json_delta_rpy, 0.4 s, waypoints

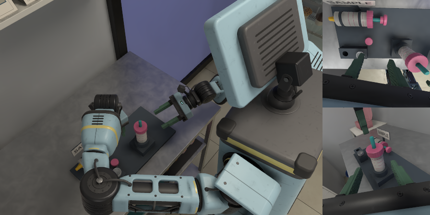R 384 36 170, 48 81 -35, 86 -50 1, 66. L 460 222 199, 0 -1 -100, -28 -96 1, 54. Base. Camera -29 592 1182, 35 -48 -80, -81 -58 -1

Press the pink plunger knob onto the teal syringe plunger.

{"right": {"position": {"x": 0.2, "y": 0.3, "z": 0.8}, "rotation": {"roll": 0.1, "pitch": 0.0, "yaw": -0.1}}, "left": {"position": {"x": 9.8, "y": 32.2, "z": -88.8}, "rotation": {"roll": 0.1, "pitch": -0.2, "yaw": 0.0}}, "base": {"forward": -0.1, "left": -0.2, "turn_left": 0.0}}
